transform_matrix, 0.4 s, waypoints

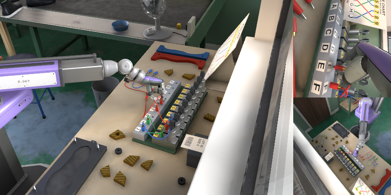R 713 400 72, 54 -40 -75, 61 79 2, 0, tips 16 34 121, 20 61 122, 7 33 70, -8 29 65, -18 31 57. Base. Camera 1142 -647 962, -34 71 -61, 92 40 -4
matrix: -0.586 0.607 0.537 0.713 0.461 0.795 -0.395 0.400 -0.666 0.015 -0.746 0.072; gripper: 0.000; thumb: 0.016 0.034 0.121; index: 0.020 0.061 0.122; middle: 0.007 0.033 0.070; ring: -0.008 0.029 0.065; little: -0.018 0.031 0.057
base: 0.000 0.000 0.000

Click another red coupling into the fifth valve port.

matrix: -0.719 0.596 0.357 0.715 0.536 0.803 -0.262 0.397 -0.442 0.003 -0.897 0.088; gripper: 0.002; thumb: 0.015 0.034 0.122; index: 0.015 0.066 0.122; middle: 0.006 0.037 0.087; ring: -0.009 0.032 0.078; little: -0.018 0.033 0.071
base: 0.000 0.000 0.001
